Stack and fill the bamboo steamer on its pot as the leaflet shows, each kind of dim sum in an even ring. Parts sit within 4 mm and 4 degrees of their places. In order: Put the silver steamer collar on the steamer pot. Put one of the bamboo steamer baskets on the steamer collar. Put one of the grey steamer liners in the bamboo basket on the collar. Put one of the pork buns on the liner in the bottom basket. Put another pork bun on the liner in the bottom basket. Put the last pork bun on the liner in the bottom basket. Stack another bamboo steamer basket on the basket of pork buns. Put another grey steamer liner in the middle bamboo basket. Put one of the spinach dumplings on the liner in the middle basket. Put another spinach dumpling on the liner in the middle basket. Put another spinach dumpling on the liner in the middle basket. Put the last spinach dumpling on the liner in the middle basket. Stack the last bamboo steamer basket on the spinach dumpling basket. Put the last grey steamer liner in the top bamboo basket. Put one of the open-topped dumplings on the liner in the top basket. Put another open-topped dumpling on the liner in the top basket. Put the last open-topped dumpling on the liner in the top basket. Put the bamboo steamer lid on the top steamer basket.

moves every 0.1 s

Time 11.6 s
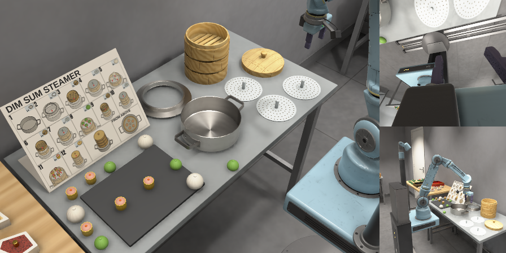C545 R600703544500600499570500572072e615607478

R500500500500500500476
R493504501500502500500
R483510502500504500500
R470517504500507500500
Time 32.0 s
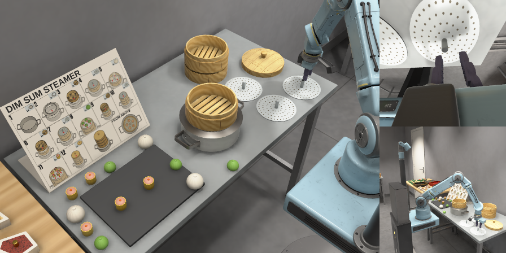C545 R614762575500600500556500583030e619644527

R493523503
R497520501
R500516500
R500512500500500500488
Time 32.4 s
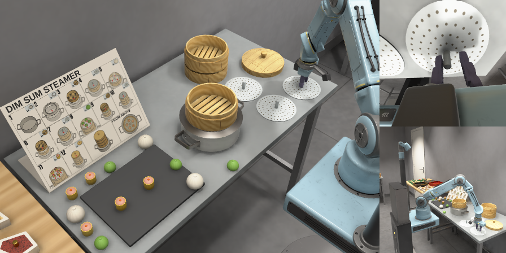C545 R613770576500600500556500583030e617651531

R501505501
R501502501
R501500501
hold
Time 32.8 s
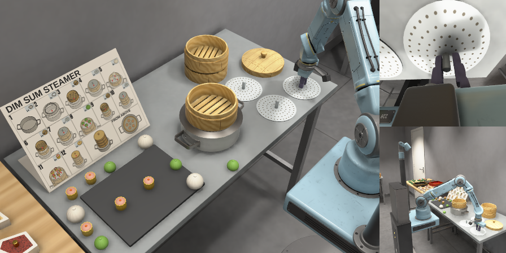C545 R613771576500600500556500583018e617652532

R500500500500500499490
hold
hold
hold
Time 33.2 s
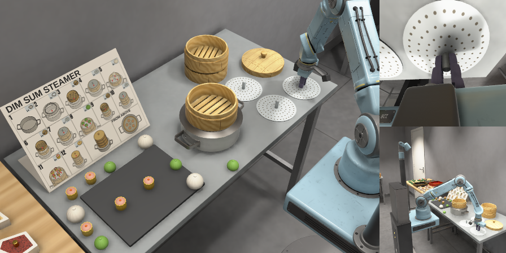C545 R613771576501600500556499583012e617652532

R501499500
R500491500500500500492
R498482499
R491472495
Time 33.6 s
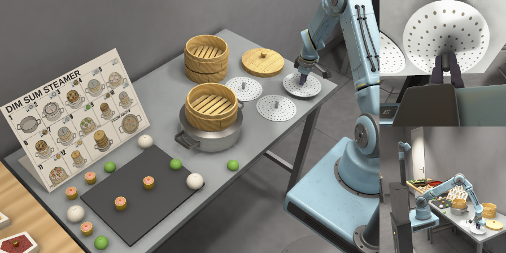C545 R612765575501600500556499583011e617649530

R482467489
R471469482
R462473476
R458475474
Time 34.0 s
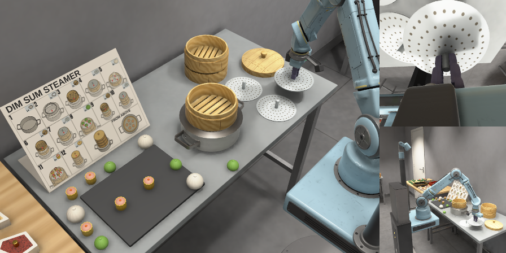C545 R599752567501600500556499583011e610638521

R459475474
R459476474
R458476473
R458476473
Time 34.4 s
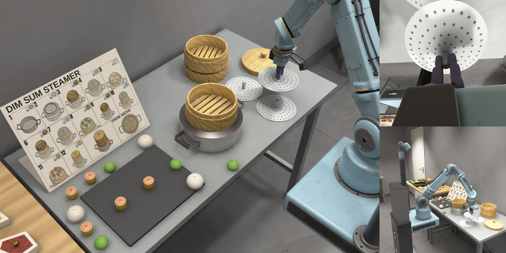C545 R583743556501600500557499582011e600629509

R459475474
R459476474
R459477474
R458478474
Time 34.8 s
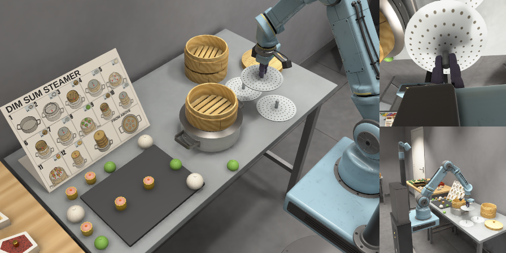C545 R563731543501600500557499582011e592623496

R458481474
R456487472
R455493471499499500500
R454495471
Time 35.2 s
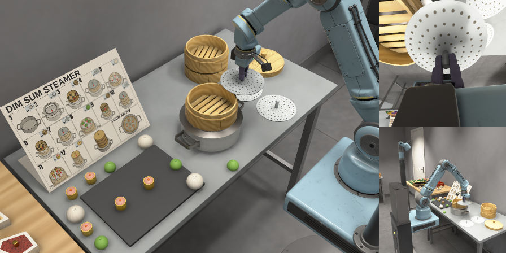C545 R547726532501600500556499583011e585621487

R454495471
R455496471
R458500472
R467507478
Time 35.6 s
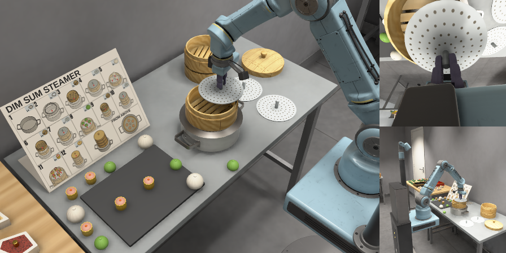C545 R528725520501600500556499583011e576623480

R475511484
R485509491
R492505495
R497501498
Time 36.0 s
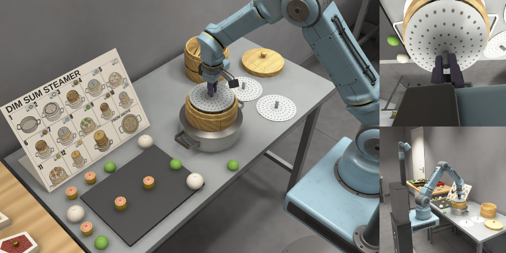C545 R520729515501600500556500583011e571626479

R499500499
hold
R500500500
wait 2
R501509500
R502518500500500501500
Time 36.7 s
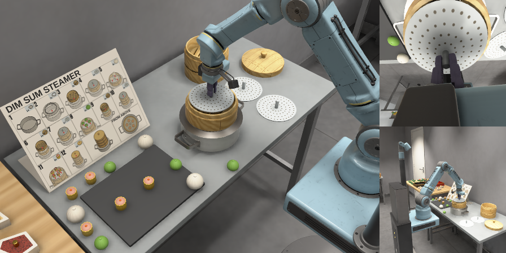C545 R520730514501600500556500583011e570627479

R501524500
R501523500
R500520500
R500515500
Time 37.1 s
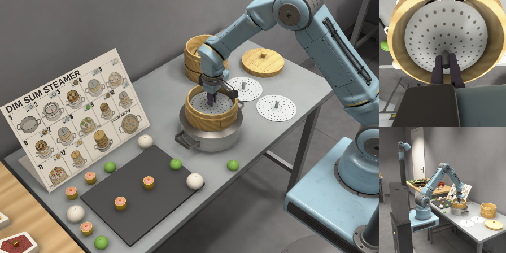C545 R521740514500600500556500583011e567631482

R501510500
R500506500
R500503500
R500502500500500500513
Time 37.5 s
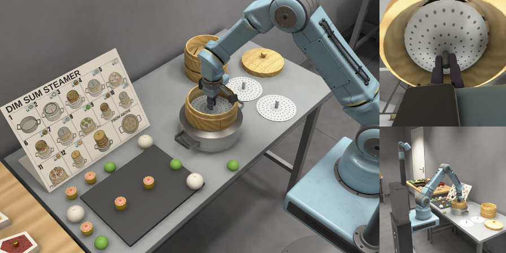C545 R521743514500600500556500583011e565633483

hold
hold
hold
hold
R499499499
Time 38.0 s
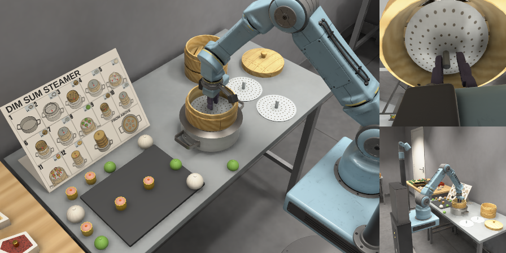C545 R521744514500600500556500583025e565633483

R499497498
R499487499
R499475500
R497462499
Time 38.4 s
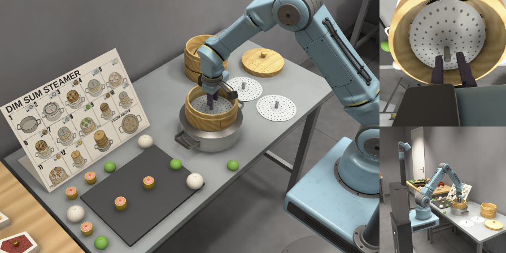C545 R520740514500600500556500583025e567630481

R493456497500499500540
R482462492500497500540
R471473488500495500540
R462492484500493499536
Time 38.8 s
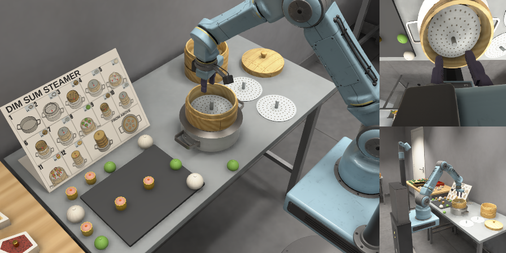C545 R513722511500600500553500585046e570625476

R457506482500492500500
R453517481500491500500
R454521481500491500500
R455522481500492500500
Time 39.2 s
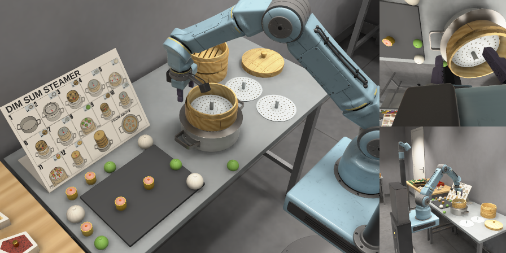C545 R496726504501600500542500591069e557636474

R458524482500492501500
R464532485500493501500
R470540487500495500500
R474545489500496500500
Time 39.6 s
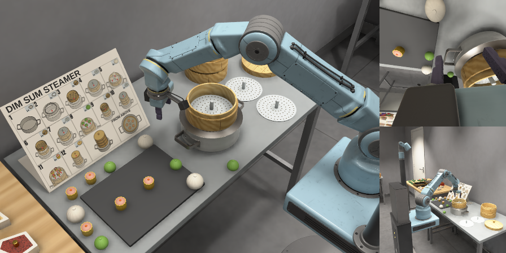C545 R477740495501600500531499595069e545652473

R476546490500496501500
R481539493500496501500
R486530494500497501500
R491518496
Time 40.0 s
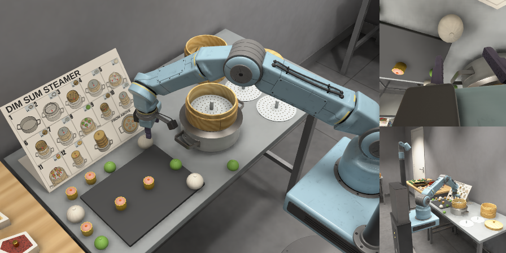C545 R469757492500600500525500597069e537668472

R495510498
R498504500500500500500
hold
hold
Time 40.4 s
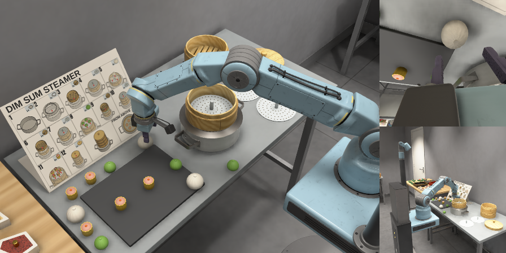C545 R467760491500600500525500597069e536671472

R500500500
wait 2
R494506502500499500500
R489512503
R489519502
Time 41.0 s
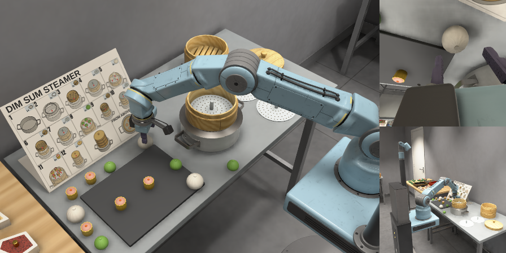C545 R465763492500600500524500597069e535676472

R492521501
R496519501
R499515501
R500510500
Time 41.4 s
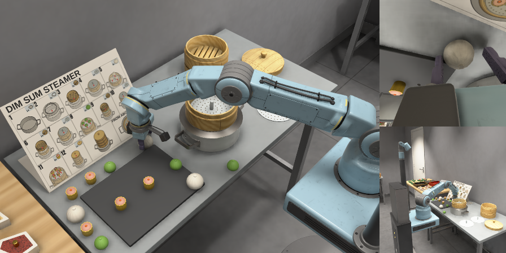C545 R463770492501600500524500597069e533684473

R500508500500500500489
R500504501
R501501502
hold
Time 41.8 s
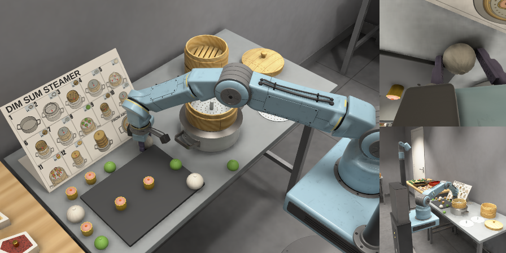C545 R463772492500600500524500597058e533686473

R500500501
hold
R500500500500500500496
hold
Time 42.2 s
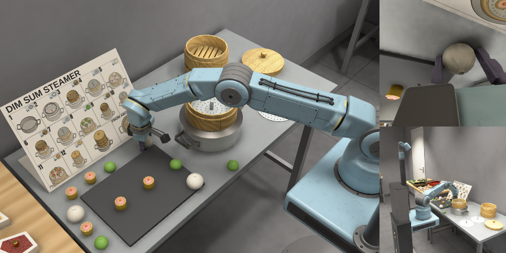C545 R463773493500600500524500597058e533686473

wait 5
R500500500500500500497
hold
hold
hold
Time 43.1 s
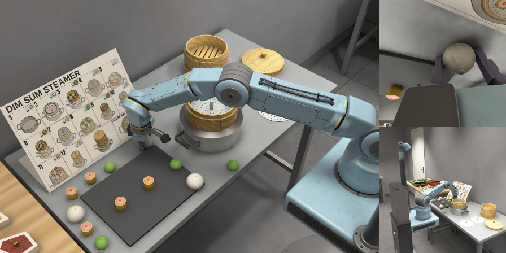C545 R463772493500600500524500597054e533686473

hold
hold
hold
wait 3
R500500500500500500497
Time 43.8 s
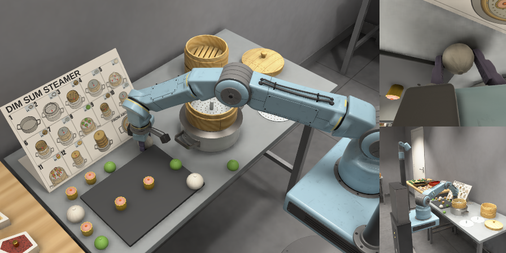C545 R463772493500600500524500597051e533686473

hold
hold
hold
hold
hold
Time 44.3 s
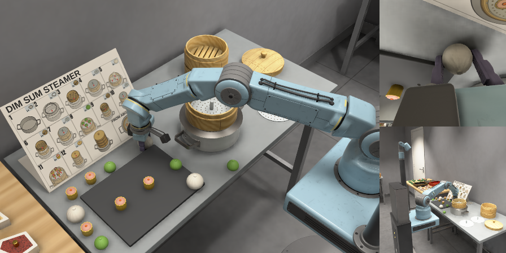C545 R463772493500600500524500597049e533686473

hold
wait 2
R500491500
R502481501500501500500
R508469505500503500500
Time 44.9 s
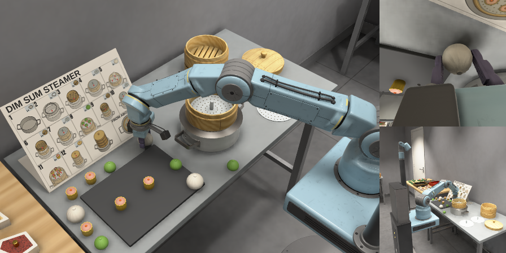C545 R464767493500600500525500597049e533682473

R515460509500505500500
R520455512500507500500
R523454513500508500500
R525455514500508499500
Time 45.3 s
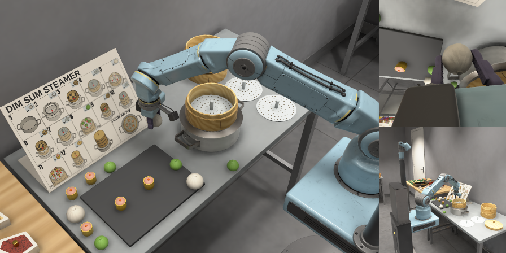C545 R472748498500600500536500593049e540663475

R526454514500508499500
R527458515500508500500
R529464517500509500500
R536471521500512499500e523468501
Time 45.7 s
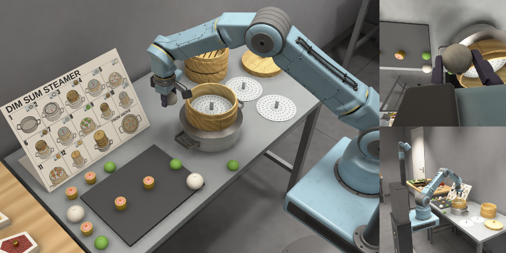C545 R485731506500600500548500588049e550646476

R541480522500514499500
R542489523500514500500
R540496523500513500500
R532504519500510499500
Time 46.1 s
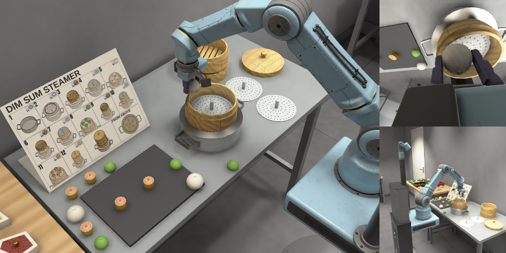C545 R502727515500600500565500576049e560635478

R523510513500507499500
R514509508500505500500
R508504504500503500500
R503501502
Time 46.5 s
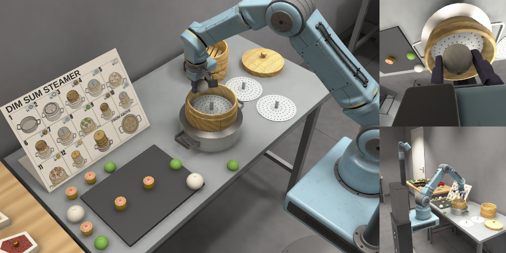C545 R508730518500600500570500572049e562634480

R502501501
hold
R500500500
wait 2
R501510499
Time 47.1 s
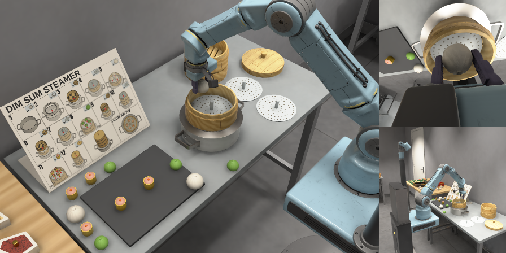C545 R508730519500600500570500572049e562634480

R502520498
R501527499
R500526500
R500522500
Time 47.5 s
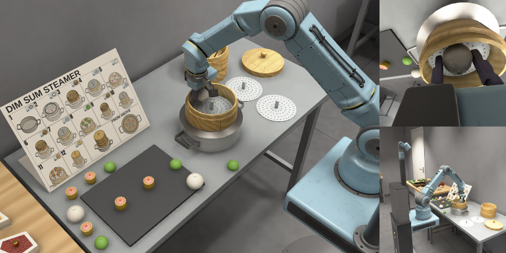C545 R508739518500600500570500572049e559638482

R501515500
R501510499
R500507500
R499504500
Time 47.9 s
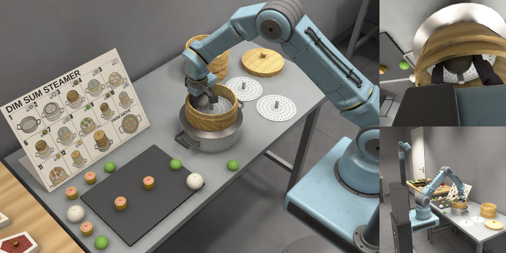C545 R509746518500600500569500572049e558641483

R500501500500500500512
hold
R500500500
hold
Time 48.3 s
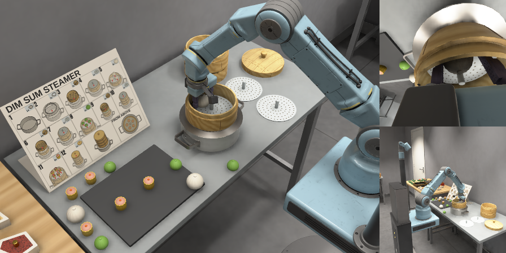C545 R509746518500600500569500572061e557641483

hold
R499500499
R498497498
R498487498
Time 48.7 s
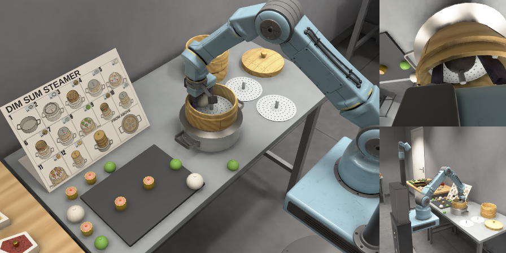C545 R508745518501600500570500572061e557641483

R499475499
R500463500
R499455497500501500508
R498459487500504500500
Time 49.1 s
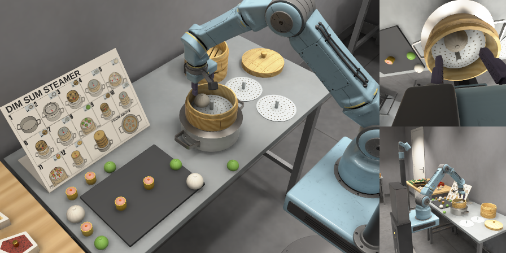C545 R508728516500600500571500571068e562634479

R497466476500507499500
R495482466500510499500
R494495458500512500500
R494508453500513500500
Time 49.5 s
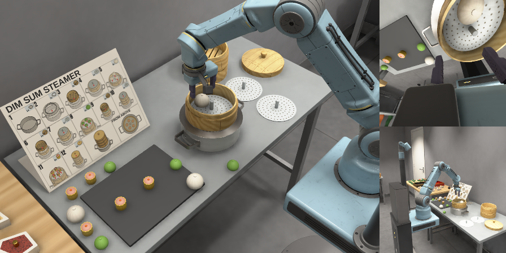C545 R506722501500600500581499559069e564627469

R494515452500514500500
R494520450499515500500
R494520452499514500500
R495523454500513500500
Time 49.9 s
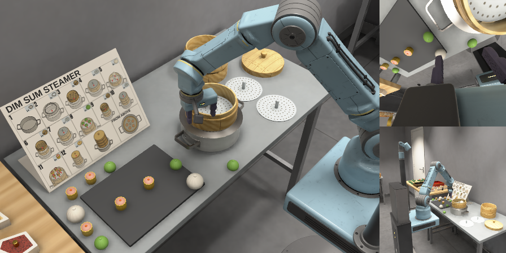C545 R504731480500600500592500540069e561627457

R495527457500512500500
R495532459500512500500
R495535461500511500500
R496535462500511500500
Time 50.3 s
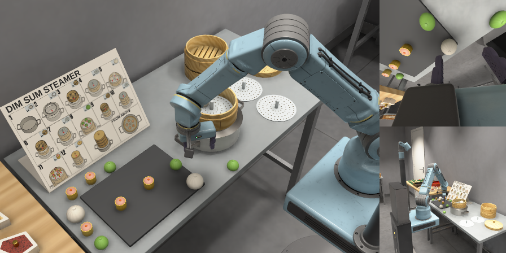C545 R502743464500600500597500525069e554633445

R497533464500510500500
R497528470500508500500
R497520479500506500500
R498512487499504500500
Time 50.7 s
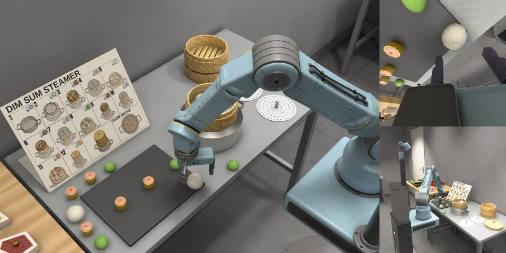C545 R501756450501600500599499511069e548641437

R499506494499502500500
R500502498
R500501498
hold
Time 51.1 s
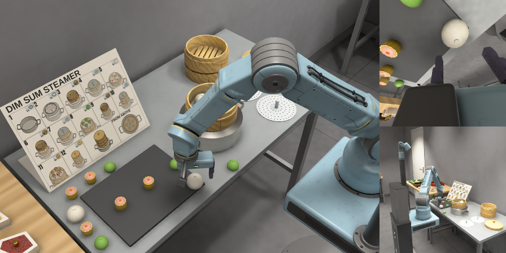C545 R501757449501600500599499510069e547642436

hold
hold
R500506507
R500512512501500500500
R500518511
